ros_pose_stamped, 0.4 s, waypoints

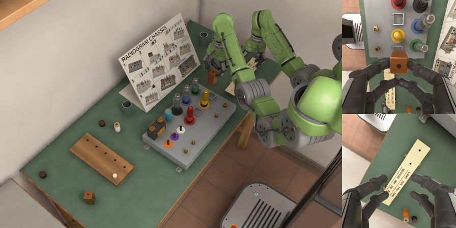R 458 -334 149, 0 0 -100, 83 56 0, 42, tips 18 -29 146, 18 29 147, -18 29 146, -18 -29 147. L 532 -121 226, 0 2 -100, 100 -1 0, 26, tips 18 21 147, 18 -22 147, -18 -7 142, -18 6 142. Base. Camera 61 837 1341, 35 -47 -81, -80 -60 1
right_pose: {position: {x: 0.4582, y: -0.3337, z: 0.1486}, orientation: {x: -0.467, y: -0.884, z: 0.000, w: 0.000}}
right_gripper: {position: 0.0421}
right_thumb: {thumb_x: 0.0185, thumb_y: -0.0288, thumb_z: 0.1463}
right_index: {index_x: 0.0184, index_y: 0.0293, index_z: 0.1467}
right_middle: {middle_x: -0.0184, middle_y: 0.0287, middle_z: 0.1463}
right_ring: {ring_x: -0.0184, ring_y: -0.0288, ring_z: 0.1466}
left_pose: {position: {x: 0.5323, y: -0.1211, z: 0.2258}, orientation: {x: -0.710, y: -0.704, z: -0.006, w: 0.008}}
left_gripper: {position: 0.0264}
left_thumb: {thumb_x: 0.0180, thumb_y: 0.0207, thumb_z: 0.1466}
left_index: {index_x: 0.0184, index_y: -0.0218, index_z: 0.1466}
left_middle: {middle_x: -0.0184, middle_y: -0.0071, middle_z: 0.1420}
left_ring: {ring_x: -0.0184, ring_y: 0.0055, ring_z: 0.1416}
base: {forward: 0.0000, left: 0.0000, turn_left: 0.000}

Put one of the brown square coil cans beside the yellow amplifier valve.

right_pose: {position: {x: 0.4582, y: -0.3331, z: 0.1487}, orientation: {x: -0.467, y: -0.884, z: 0.000, w: 0.001}}
right_gripper: {position: 0.0417}
right_thumb: {thumb_x: 0.0184, thumb_y: -0.0292, thumb_z: 0.1462}
right_index: {index_x: 0.0184, index_y: 0.0300, index_z: 0.1466}
right_middle: {middle_x: -0.0184, middle_y: 0.0290, middle_z: 0.1463}
right_ring: {ring_x: -0.0184, ring_y: -0.0282, ring_z: 0.1464}
left_pose: {position: {x: 0.5333, y: -0.1273, z: 0.1590}, orientation: {x: -0.710, y: -0.704, z: -0.005, w: 0.001}}
left_gripper: {position: 0.0114}
left_thumb: {thumb_x: 0.0180, thumb_y: 0.0076, thumb_z: 0.1417}
left_index: {index_x: 0.0174, index_y: -0.0018, index_z: 0.1396}
left_middle: {middle_x: -0.0184, middle_y: -0.0032, middle_z: 0.1402}
left_ring: {ring_x: -0.0184, ring_y: 0.0017, ring_z: 0.1397}
base: {forward: 0.0001, left: 0.0000, turn_left: 0.000}
